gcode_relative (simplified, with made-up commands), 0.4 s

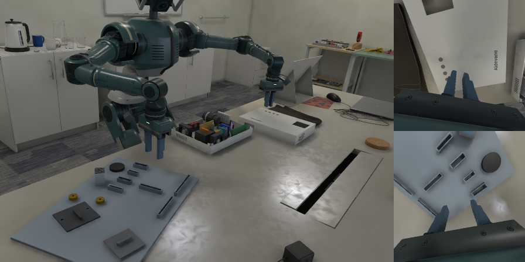R 498 -424 97, 0 1 -100, -99 11 0, 52. L 509 332 104, 1 0 -100, -44 -90 -1, 16. Base. Camera 1170 -1067 578, -57 72 -40, 77 64 7

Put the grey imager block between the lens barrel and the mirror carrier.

T1 G91 G1 X-46.4 Y-97.5 Z-5.1 A-0.2 B0.1 C-17.4 S51.8
